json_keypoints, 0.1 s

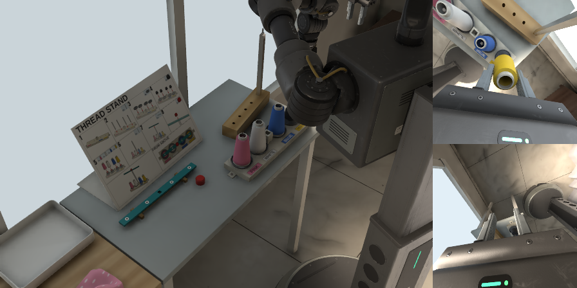R 550 -341 327, 0 0 -100, -99 -17 0, 38. L 499 -47 226, 11 13 -98, 76 -65 0, 45. Camera -676 965 1309, 63 -38 -68, -51 -86 0
{"right": {"points": [549.3, -340.6, 446.6, 578.3, -335.6, 326.6, 520.9, -345.5, 326.5]}, "left": {"points": [485.2, -62.6, 344.2, 523.6, -67.9, 226.0, 473.7, -25.5, 226.0]}}

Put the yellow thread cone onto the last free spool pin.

{"right": {"points": [549.2, -340.4, 446.6, 578.2, -335.5, 326.7, 520.8, -345.4, 326.5]}, "left": {"points": [485.5, -62.3, 341.3, 521.0, -65.1, 223.2, 477.1, -27.7, 223.2]}}
